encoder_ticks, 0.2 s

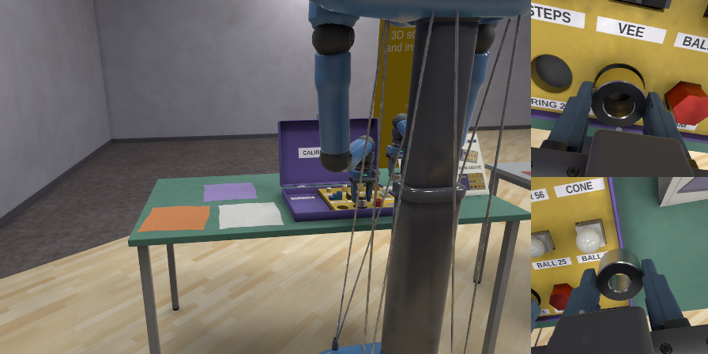R joints 0 3 104 0 -106 0, 451 -217 136, 0 1 -100, 0 -100 -1, 44. L joints -40 4 90 0 -94 38, 374 -26 65, 0 1 -100, -2 -100 -1, 51. Torso joints 801. Base. Camera -1000 574 594, 95 -14 -29, -15 -99 -1
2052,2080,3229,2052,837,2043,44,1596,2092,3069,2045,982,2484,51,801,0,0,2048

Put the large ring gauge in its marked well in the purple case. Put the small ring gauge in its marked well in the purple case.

2052,2079,3232,2052,835,2044,34,1597,2090,3063,2044,989,2484,42,801,0,0,2048
